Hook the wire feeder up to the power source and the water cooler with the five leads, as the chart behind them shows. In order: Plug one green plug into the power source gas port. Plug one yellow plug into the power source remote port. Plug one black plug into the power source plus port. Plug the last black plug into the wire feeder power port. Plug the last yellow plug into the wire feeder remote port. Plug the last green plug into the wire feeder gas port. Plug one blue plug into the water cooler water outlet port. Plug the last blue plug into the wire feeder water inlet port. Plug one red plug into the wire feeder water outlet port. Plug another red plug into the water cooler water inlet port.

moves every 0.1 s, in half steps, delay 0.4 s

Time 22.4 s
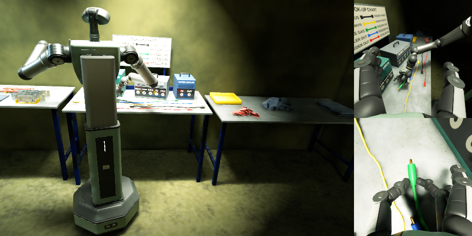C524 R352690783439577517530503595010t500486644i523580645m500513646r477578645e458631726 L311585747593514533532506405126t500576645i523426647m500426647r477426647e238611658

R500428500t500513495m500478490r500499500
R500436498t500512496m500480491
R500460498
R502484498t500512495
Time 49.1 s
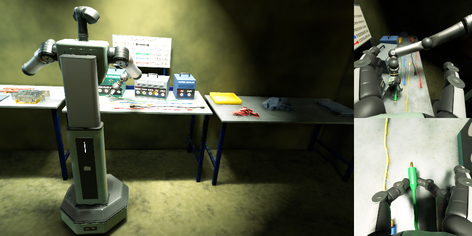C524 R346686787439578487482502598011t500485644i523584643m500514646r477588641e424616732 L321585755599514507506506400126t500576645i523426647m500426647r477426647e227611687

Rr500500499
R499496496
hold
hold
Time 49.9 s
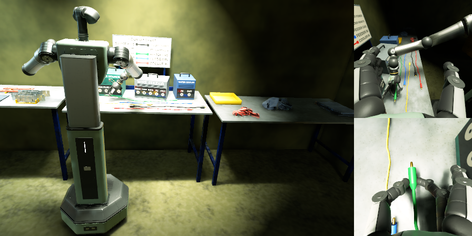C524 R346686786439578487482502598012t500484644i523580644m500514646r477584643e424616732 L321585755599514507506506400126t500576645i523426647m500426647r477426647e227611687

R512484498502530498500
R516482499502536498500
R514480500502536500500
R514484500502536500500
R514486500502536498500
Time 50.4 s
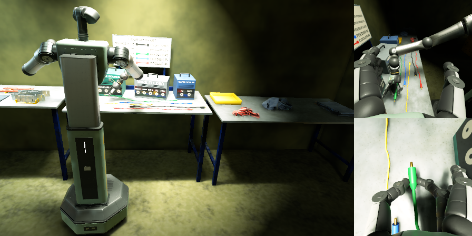C524 R347684787438579494493502600012t500484644i523580644m500514646r477583643e429619728 L320585755599514507506506400126t500576645i523426647m500426647r477426647e227611687

R512488500502536498500
R512490500502536498500
R514494500502536498500
R514496500502536498500
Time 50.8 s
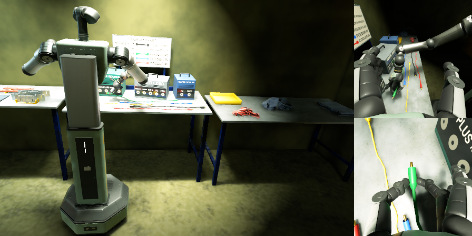C524 R350681787440579512520501598012t500484644i523580644m500514646r477583643e438625720 L321585755599514507506506400126t500576645i523426647m500426647r477426647e227611687

R514496500502536498500
R514498500504536497500
R514498502504536497500
R514498502502536498500t500513495i500499500m500480491
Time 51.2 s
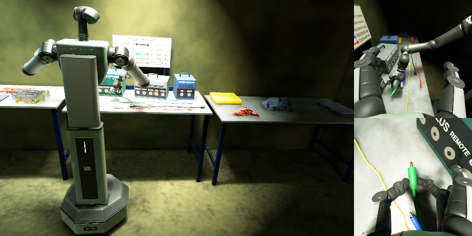C524 R353680788447580528546500589012t500484644i523580644m500514646r477583643e442629713 L321585755599514507506506400126t500576645i523426647m500426647r477426647e227611687

R512500500502536498500t500511495m500482492
R512500500502536498500
R512500500502536498500i500498501
R512500502504536497500e476528478
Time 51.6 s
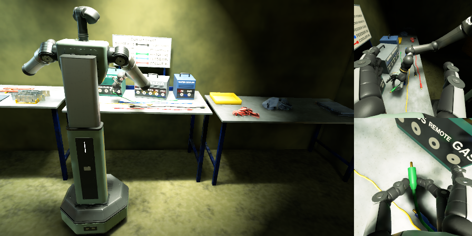C524 R356679789456580541566498575012t500484644i523580644m500514646r477583643e443632709 L321585755599514507506506400126t500576645i523426647m500426647r477426647e227611687

R512502500504538497500e469534471
R512502500502536498500t500513495m500480491e467530473
R512502502502536498500t500515493m500476488e473520482
R513504504501536496500t500518492m500472485e481510493
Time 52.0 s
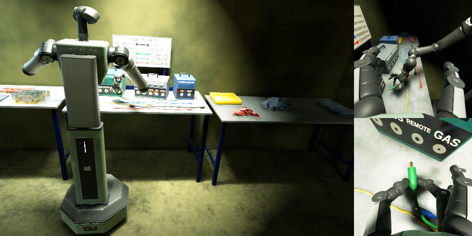C524 R359680790472580553586496551012t500485644i523578645m500514646r477583643e440638703 L321585755599514507506506400126t500576645i523426647m500426647r477426647e227611687

R510510511501536496500t500515493m500476488e485500509
R508514521504534497500t500518492m500473485e486492525
R503512530504526497500t500516493i500499500m500474487r500505497e480492528
R499508533502516500500t500517492m500473485e476494524
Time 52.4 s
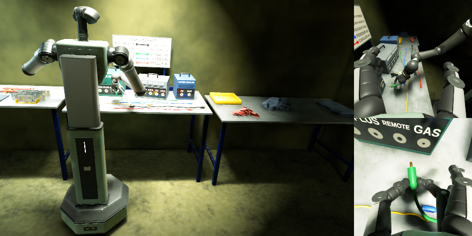C524 R362681792489580559596494526011t500485644i523578646m500514646r477583643e434643699 L321585755599514507506506400126t500576645i523426647m500426647r477426647e227611687

R499504520502508500500t500520491m500469483e483496517
Rt500519491m500470483e493498507
R502498498500500500500t500513495i500499500m500479490r500501499
R501498496t500510496m500482492
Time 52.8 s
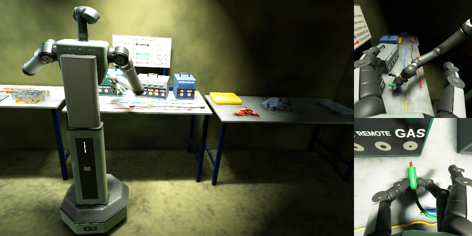C524 R363684797501580560599493508011t500485644i523577646m500514646r477585643e432642702 L321585755599514507506506400126t500576645i523426647m500426647r477426647e227611687

Ri500501500r500501499
hold
hold
hold
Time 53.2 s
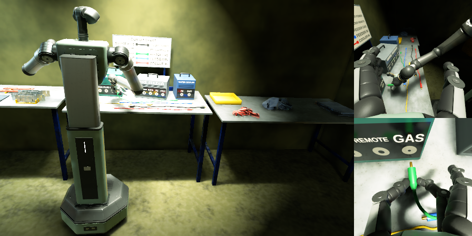C524 R363684799502580560600493506011t500485644i523575646m500514646r477585642e429642703 L321585755599514507506506400126t500576645i523426647m500426647r477426647e227611687

R502498500
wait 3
R496498513502506500500
R494498523502510500500
R494498525502508500500
R499500516
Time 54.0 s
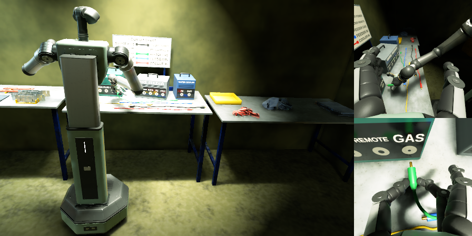C524 R363684799502580560600493506012t500485644i523577646m500514646r477583643e429642704 L321585755599514507506506400126t500576645i523426647m500426647r477426647e227611687

R501496508
hold
hold
hold
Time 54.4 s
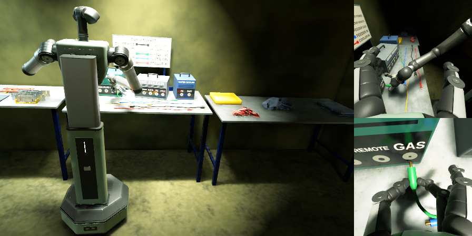C524 R361684804506579561600492501012t500485644i523577646m500514646r477583643e426640708 L321585755599514507506506400126t500576645i523426647m500426647r477426647e227611687

hold
hold
hold
hold
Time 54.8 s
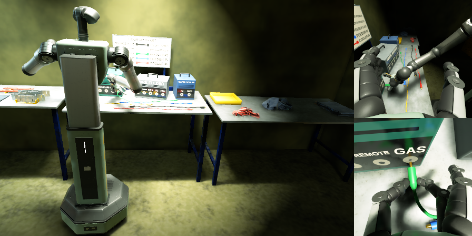C524 R361684804506579561600492501012t500485644i523577646m500514646r477583643e426640708 L321585755599514507506506400126t500576645i523426647m500426647r477426647e227611687

R500498502498502500500
R501498506496502501500
R499498508496500501500
R501500508
R501498506
Rr500505497
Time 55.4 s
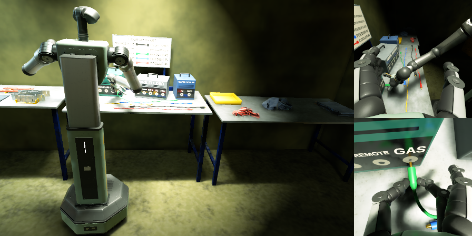C524 R361684805506579560600493500012t500485644i523577646m500514646r477583643e425640708 L321585755599514507506506400126t500576645i523426647m500426647r477426647e227611687

hold
hold
R501498508
R501500518
